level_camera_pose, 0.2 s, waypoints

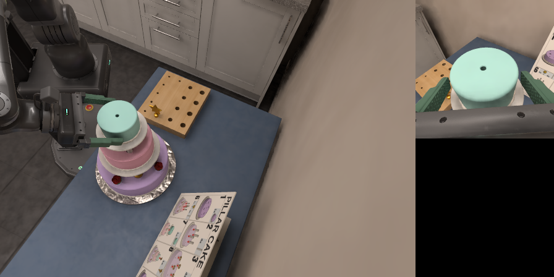R -177 553 332, 85 45 27, 30 0 -95, 110. Base. Camera 869, 9 88 47, 99 -11 0
R456638333585545527530500405110 B500500500

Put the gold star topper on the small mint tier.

R450632331585545527530500405110
